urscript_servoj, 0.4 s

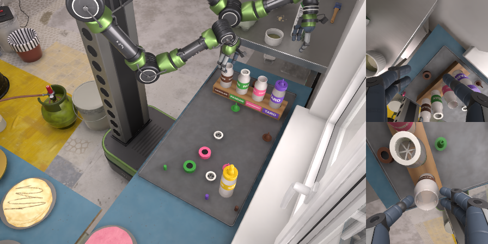R joints -47 20 99 20 -84 152, 420 206 168, 0 0 -100, -17 -98 0, 47, tips 0 -33 145, 12 31 147, -12 32 147. L joints 25 41 82 40 -108 123, 646 418 262, -4 0 -100, 64 -77 -2, 57, tips 0 37 145, 12 -37 146, -12 -37 146. Torso joints 634. Base. Camera 885 -777 1137, -36 49 -79, 81 59 -1
servoj([-0.8290, 0.3547, 1.7306, 0.3554, -1.4745, 2.6544]) # right
rq_move(159) # right
set_thumb([0.000, -0.033, 0.145]) # right
set_index([0.012, 0.031, 0.147]) # right
set_middle([-0.012, 0.032, 0.147]) # right
servoj([0.4442, 0.7101, 1.4316, 0.6975, -1.8826, 2.1411]) # left
rq_move(139) # left
set_thumb([0.000, 0.037, 0.145]) # left
set_index([0.012, -0.037, 0.146]) # left
set_middle([-0.012, -0.037, 0.146]) # left
set_torso([0.634])
set_base([0.000, 0.000, 0.0000])

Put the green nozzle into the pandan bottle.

servoj([-0.8293, 0.4005, 1.7768, 0.3202, -1.5615, 2.5237]) # right
rq_move(151) # right
set_thumb([0.000, -0.035, 0.145]) # right
set_index([0.012, 0.034, 0.147]) # right
set_middle([-0.012, 0.033, 0.147]) # right
rq_move(138) # left
set_middle([-0.012, -0.036, 0.146]) # left
set_base([0.000, 0.000, 0.0004])
